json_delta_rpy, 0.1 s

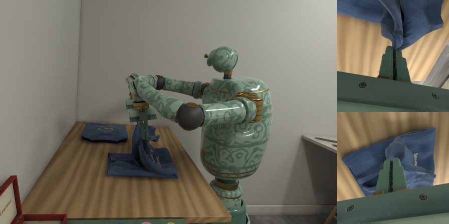R 482 -137 995, -20 0 -98, -98 0 20, 3. L 477 136 995, -20 0 -98, -98 1 20, 3. Base. Camera 614 1196 1319, -20 -96 -19, -98 19 11

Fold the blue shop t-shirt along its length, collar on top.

{"right": {"position": {"x": 4.3, "y": -0.5, "z": -2.7}, "rotation": {"roll": 0.0, "pitch": 0.7, "yaw": 0.0}, "grip": 0.01}, "left": {"position": {"x": 4.9, "y": 0.3, "z": -2.7}, "rotation": {"roll": -0.4, "pitch": 0.3, "yaw": 0.0}, "grip": 0.01}}
